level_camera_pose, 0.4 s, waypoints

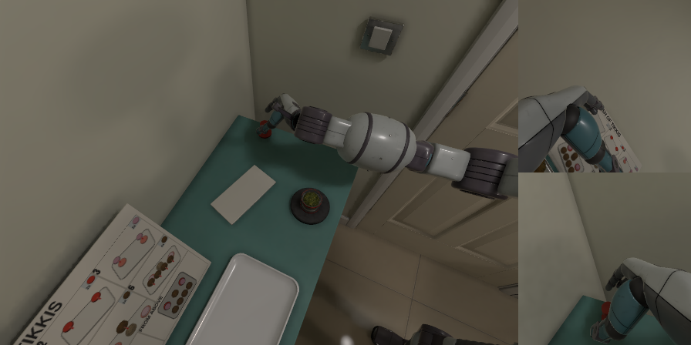R -7 675 612, -65 74 20, 30 0 95, 51, tips 22 9 153, 22 107 155, 9 54 93. L -201 516 -260, -18 -11 98, 97 14 19, 119, tips 21 13 152, 30 -130 154, 6 -130 154. Base. Camera 767, -4 86 51, 100 4 0
R498669403435574520530500595051t500500500i500500500m500500500 L450629185482489598597514519119t500500500i500500500m500500500 B500500500

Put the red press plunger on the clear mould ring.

R498669404436574520530500595050t500502500i500498500
